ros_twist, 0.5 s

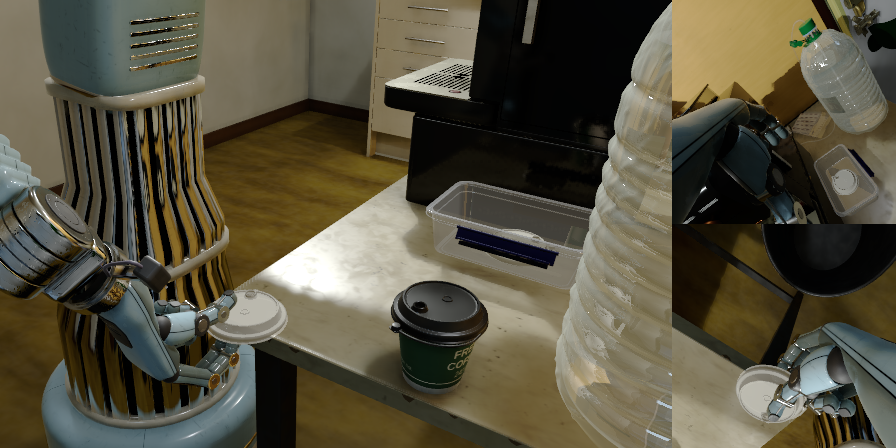R 489 -316 13, 11 99 0, 0 0 -100, 30, tips 16 66 127, 25 112 127, 7 112 127, -9 63 72, -21 61 63. L 485 48 451, 0 0 -100, -100 0 0, 108, tips 16 -23 126, 25 -155 127, 6 -155 127, -11 -156 122, -28 -156 103. Camera 879 -752 410, -46 78 -43, 85 52 4

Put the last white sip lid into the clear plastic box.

right_twist: {linear: {x: 0.000, y: 0.001, z: 0.000}, angular: {x: 0.00, y: 0.00, z: 0.00}}
right_gripper: {position: 0.014}
right_thumb: {thumb_x: 0.000, thumb_y: 0.017, thumb_z: 0.001}
right_index: {index_x: 0.000, index_y: -0.017, index_z: 0.000}
right_middle: {middle_x: 0.000, middle_y: -0.017, middle_z: 0.001}
right_ring: {ring_x: 0.000, ring_y: 0.000, ring_z: 0.000}
right_little: {little_x: 0.000, little_y: 0.000, little_z: 0.000}
left_twist: {linear: {x: 0.000, y: 0.000, z: 0.000}, angular: {x: 0.00, y: 0.00, z: 0.00}}
left_gripper: {position: 0.108}
left_thumb: {thumb_x: 0.000, thumb_y: 0.000, thumb_z: 0.000}
left_index: {index_x: 0.000, index_y: 0.000, index_z: 0.000}
left_middle: {middle_x: 0.000, middle_y: 0.000, middle_z: 0.000}
left_ring: {ring_x: 0.000, ring_y: 0.000, ring_z: 0.000}
left_little: {little_x: 0.000, little_y: 0.000, little_z: 0.000}
